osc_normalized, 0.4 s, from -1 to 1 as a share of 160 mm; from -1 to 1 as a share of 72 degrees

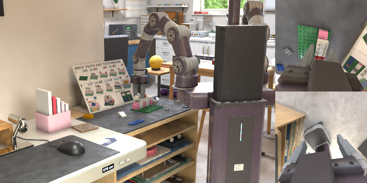R 313 -232 856, -1 0 -100, -33 -95 0, 94. L 385 370 812, -1 0 -100, 73 68 0, 43. Base. Camera -1666 717 1319, 96 -16 -23, -16 -99 0

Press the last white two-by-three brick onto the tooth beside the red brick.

[0.000, 0.000, 0.000, 0.000, 0.000, 0.000, -1.00, 0.159, -0.157, 0.273, 0.000, -0.001, -0.290, 0.09, 0.000, 0.000, 0.000]
